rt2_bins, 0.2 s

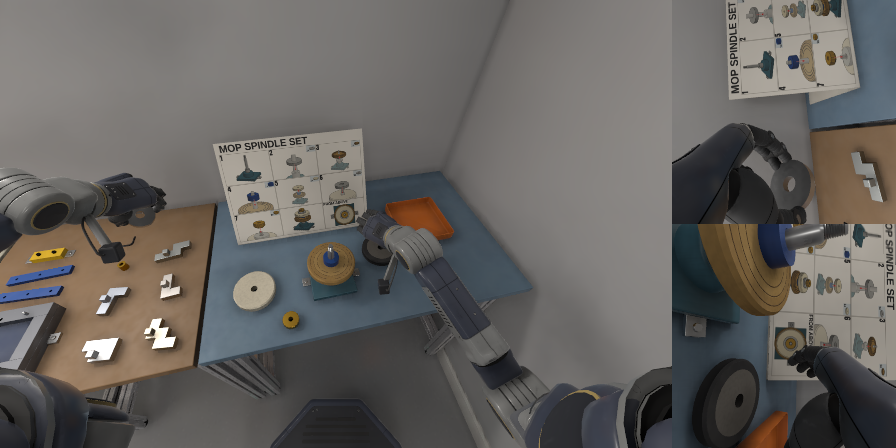R 549 -132 83, 53 -38 -76, 59 81 0, 96, tips 15 -21 118, 22 115 118, 4 115 120, -13 116 117, -28 111 97. L 494 437 232, 31 54 -78, -82 57 7, 48, tips 15 -16 124, 24 -79 126, 7 -79 125, -10 -43 56, -22 -42 51. Base. Head 0 49. Camera 111 2 636, 66 0 -75, 0 -100 0

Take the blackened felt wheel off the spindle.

0 125 132 164 128 128 145 0 128 128 128 128 128 128 128 128 128 128 128 128 128 128 128 128 128 128 128 128 128 167 128 128 128 128 128 128 128 128 128 128 128 128 128 128 128 128 128 128 128 128
